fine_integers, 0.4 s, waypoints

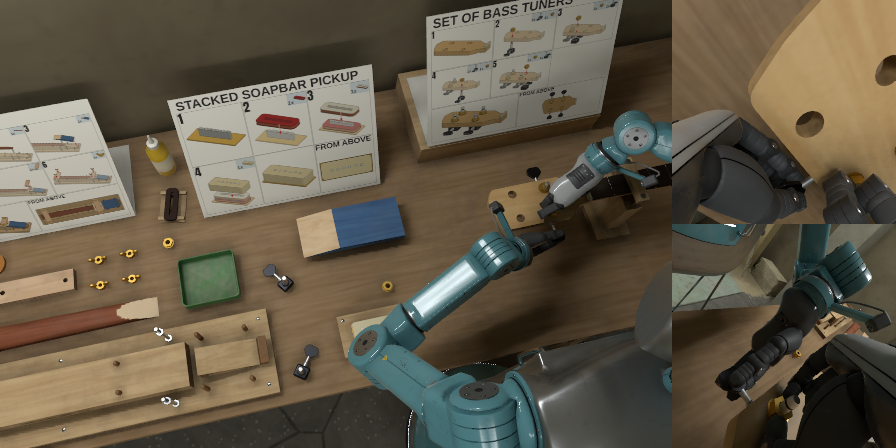R 422 -78 152, -4 10 -99, -33 94 11, 8, tips 18 31 106, 18 62 108, 7 45 63. L 372 -77 132, 18 -98 -10, 3 -9 100, 0, tips 16 -39 124, 24 -54 125, 7 -54 125. Base. Camera 56 447 1273, 36 -7 -93, -20 -98 0
42235,-7790,15226,5239,-30730,-1679,780,1813,3064,10623,1774,6232,10795,650,4456,6285,37240,-7687,13232,16601,1606,1303,0,1553,-3931,12446,2383,-5407,12543,716,-5443,12480,0,0,0

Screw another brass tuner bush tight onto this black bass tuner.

42178,-7759,14822,2677,-31152,-1676,0,2078,5309,9371,2279,4124,9443,651,4459,6274,37247,-7705,13232,16606,1606,1299,0,1616,-5360,11933,2213,-4677,12256,615,-4744,12117,-2,-6,-1
